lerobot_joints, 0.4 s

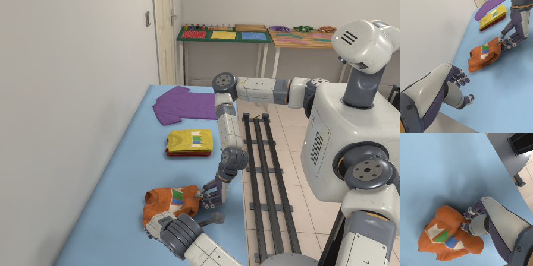R joints 85 23 -115 119 48 -71 -81, 472 -42 33, 85 14 -50, -50 -8 -86, 0, tips 16 37 125, 22 51 126, 4 50 126, -13 47 121, -28 49 110. L joints 55 62 -58 106 92 -53 -24, 539 215 131, 7 -12 -99, -53 84 -14, 33, tips 14 -23 124, 21 -71 125, 4 -71 125, -13 -72 122, -28 -73 109. Torso joints 657. Base. Camera 424 711 816, 5 -83 -55, -100 -7 1
{"right_j1.pos": 85.2, "right_j2.pos": 23.0, "right_j3.pos": -115.0, "right_j4.pos": 118.7, "right_j5.pos": 48.2, "right_j6.pos": -70.9, "right_j7.pos": -80.6, "right_grip.pos": 0, "right_thumb_x.pos": 15.5, "right_thumb_y.pos": 36.8, "right_thumb_z.pos": 125.0, "right_index_x.pos": 21.7, "right_index_y.pos": 51.1, "right_index_z.pos": 125.8, "right_middle_x.pos": 4.2, "right_middle_y.pos": 49.9, "right_middle_z.pos": 126.0, "right_ring_x.pos": -12.5, "right_ring_y.pos": 46.8, "right_ring_z.pos": 121.5, "right_little_x.pos": -27.8, "right_little_y.pos": 49.2, "right_little_z.pos": 109.6, "left_j1.pos": 55.4, "left_j2.pos": 61.9, "left_j3.pos": -57.7, "left_j4.pos": 105.6, "left_j5.pos": 92.1, "left_j6.pos": -53.0, "left_j7.pos": -24.1, "left_grip.pos": 34, "left_thumb_x.pos": 14.4, "left_thumb_y.pos": -23.2, "left_thumb_z.pos": 124.0, "left_index_x.pos": 20.8, "left_index_y.pos": -71.2, "left_index_z.pos": 125.1, "left_middle_x.pos": 3.8, "left_middle_y.pos": -71.2, "left_middle_z.pos": 125.1, "left_ring_x.pos": -12.7, "left_ring_y.pos": -71.6, "left_ring_z.pos": 121.8, "left_little_x.pos": -27.9, "left_little_y.pos": -73.4, "left_little_z.pos": 109.5, "t1.pos": 656.7, "forward.pos": 0.0, "left.pos": 0.0, "turn_left.pos": 0.0}

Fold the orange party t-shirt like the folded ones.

{"right_j1.pos": 84.9, "right_j2.pos": 23.0, "right_j3.pos": -115.4, "right_j4.pos": 119.2, "right_j5.pos": 47.2, "right_j6.pos": -71.4, "right_j7.pos": -79.9, "right_grip.pos": 0, "right_thumb_x.pos": 16.7, "right_thumb_y.pos": 55.2, "right_thumb_z.pos": 118.4, "right_index_x.pos": 20.0, "right_index_y.pos": 39.9, "right_index_z.pos": 121.3, "right_middle_x.pos": 4.6, "right_middle_y.pos": 45.2, "right_middle_z.pos": 123.5, "right_ring_x.pos": -12.0, "right_ring_y.pos": 47.0, "right_ring_z.pos": 121.9, "right_little_x.pos": -27.8, "right_little_y.pos": 49.2, "right_little_z.pos": 109.6, "left_j1.pos": 55.4, "left_j2.pos": 61.9, "left_j3.pos": -57.7, "left_j4.pos": 105.7, "left_j5.pos": 92.1, "left_j6.pos": -53.0, "left_j7.pos": -24.1, "left_grip.pos": 35, "left_thumb_x.pos": 14.7, "left_thumb_y.pos": -23.7, "left_thumb_z.pos": 124.0, "left_index_x.pos": 20.8, "left_index_y.pos": -70.8, "left_index_z.pos": 125.0, "left_middle_x.pos": 3.8, "left_middle_y.pos": -71.2, "left_middle_z.pos": 125.0, "left_ring_x.pos": -12.6, "left_ring_y.pos": -71.6, "left_ring_z.pos": 121.7, "left_little_x.pos": -27.9, "left_little_y.pos": -73.6, "left_little_z.pos": 109.5, "t1.pos": 656.7, "forward.pos": 0.0, "left.pos": 0.1, "turn_left.pos": 0.0}
